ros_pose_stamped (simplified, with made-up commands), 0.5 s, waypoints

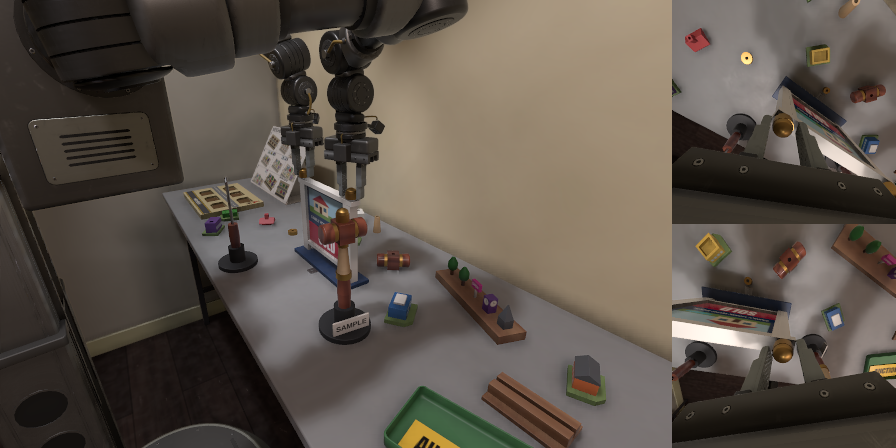R 497 -97 246, 0 0 -100, 31 -95 0, 35. L 516 133 247, 0 0 -100, 29 -96 0, 35. Camera 15 -683 489, 55 74 -39, 80 -61 -3
right_pose: {position: {x: 0.4967, y: -0.0966, z: 0.2462}, orientation: {x: 0.987, y: 0.159, z: 0.002, w: 0.001}}
right_gripper: {position: 0.0350}
left_pose: {position: {x: 0.5161, y: 0.1334, z: 0.2466}, orientation: {x: 0.989, y: 0.149, z: 0.000, w: 0.000}}
left_gripper: {position: 0.0350}

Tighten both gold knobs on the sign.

right_pose: {position: {x: 0.4967, y: -0.0945, z: 0.2453}, orientation: {x: 0.708, y: 0.706, z: 0.001, w: 0.000}}
left_pose: {position: {x: 0.5170, y: 0.1359, z: 0.2468}, orientation: {x: 0.717, y: 0.697, z: -0.001, w: 0.001}}
